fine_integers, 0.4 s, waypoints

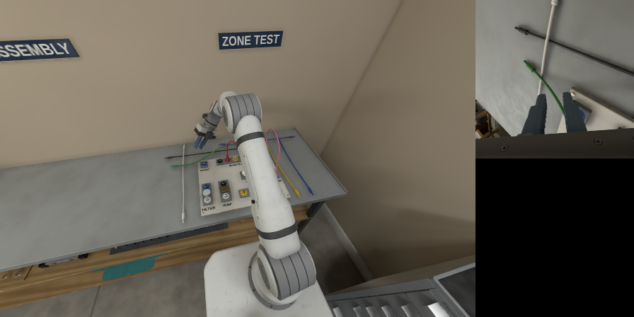R 681 195 102, -17 57 -80, 27 -75 -60, 21. Base. Head -13 46. Camera 2 132 675, 68 -16 -72, -22 -97 0
68095,19494,10156,-24674,-4180,1021,2110,0,0,0,-2252,8018

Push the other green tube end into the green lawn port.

66978,23620,9798,-24749,2850,2240,2110,-14,0,0,-2247,8021
